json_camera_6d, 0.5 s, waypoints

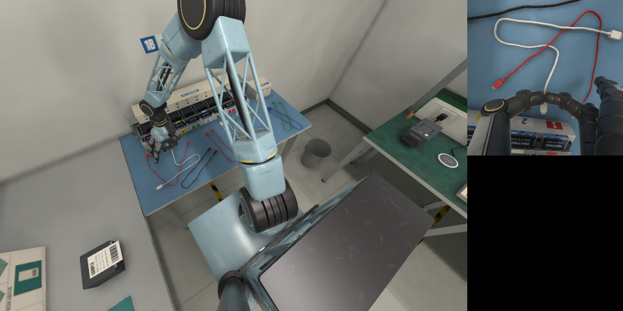R -353 -43 928, -4 62 78, -71 53 -47, 0, tips 0 -12 158, 30 100 174, 0 8 161, -30 95 176. Base. Camera 1630, 0 -53 -85
{"arm": {"position": [-0.353, -0.043, 0.928], "rotation": [0.707, 0.572, -0.417, -0.706, 0.533, -0.467], "gripper": 0.000, "thumb": [0.000, -0.012, 0.158], "index": [0.030, 0.100, 0.174], "middle": [0.000, 0.008, 0.161], "ring": [-0.030, 0.095, 0.176]}, "base": [0.000, 0.000, 0.000]}

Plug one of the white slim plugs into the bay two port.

{"arm": {"position": [-0.359, -0.084, 0.970], "rotation": [0.554, 0.675, -0.488, -0.830, 0.401, -0.387], "gripper": 0.000, "thumb": [0.000, 0.002, 0.149], "index": [0.030, 0.095, 0.176], "middle": [0.000, -0.016, 0.144], "ring": [-0.030, 0.095, 0.177]}, "base": [0.000, 0.000, 0.000]}
